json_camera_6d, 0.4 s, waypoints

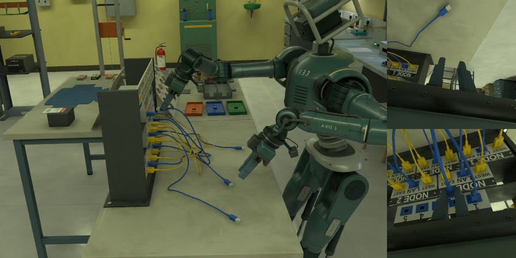R -109 -87 1514, -50 80 33, -1 37 -93, 13. L 147 127 1187, -55 75 37, -13 36 -92, 25. Base. Camera 1615, -3 -93 -37
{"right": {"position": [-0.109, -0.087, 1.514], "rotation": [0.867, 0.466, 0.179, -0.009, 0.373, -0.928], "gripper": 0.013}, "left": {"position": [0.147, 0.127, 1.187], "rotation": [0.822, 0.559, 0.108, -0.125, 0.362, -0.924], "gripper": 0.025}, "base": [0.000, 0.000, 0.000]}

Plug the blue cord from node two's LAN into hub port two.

{"right": {"position": [-0.125, -0.082, 1.516], "rotation": [0.862, 0.473, 0.180, -0.010, 0.371, -0.928], "gripper": 0.000}, "left": {"position": [0.147, 0.127, 1.187], "rotation": [0.822, 0.559, 0.108, -0.125, 0.363, -0.923], "gripper": 0.025}, "base": [0.000, 0.000, 0.000]}
